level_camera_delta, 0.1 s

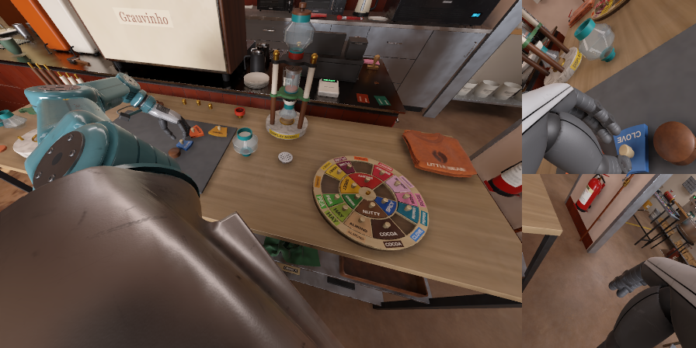R 491 322 -273, 0 100 0, 95 0 31, 96, tips 15 -12 123, 21 106 124, 4 106 125. L -339 466 568, 0 100 0, -99 0 -11, 26, tips 16 -26 124, 23 -67 125, 7 -67 125. Base. Head 52 52. Camera 524, 0 78 62, 100 0 0

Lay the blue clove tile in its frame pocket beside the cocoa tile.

Rt500500500 L501500500500500500499t500500500i500500500m500500500
